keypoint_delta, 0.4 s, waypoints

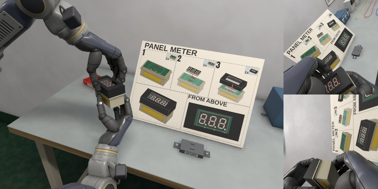R -72 259 414, -43 -73 53, 75 4 66, 35, tips 9 22 124, 20 71 125, 4 73 125, -13 75 122, -28 68 109. L -71 227 416, 9 99 -9, -83 3 -56, 41, tips 15 -15 124, 21 -72 125, 4 -71 125, -12 -71 121, -28 -87 110. Base. Camera 442, 3 52 85, 100 -6 0

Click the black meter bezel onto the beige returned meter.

R499495501510499509488498490t510543482i500476492m501486495r501494499l500500500 L499499501511499506486501490t501454483i499523493m500515495r501506499l500500500 B500500500
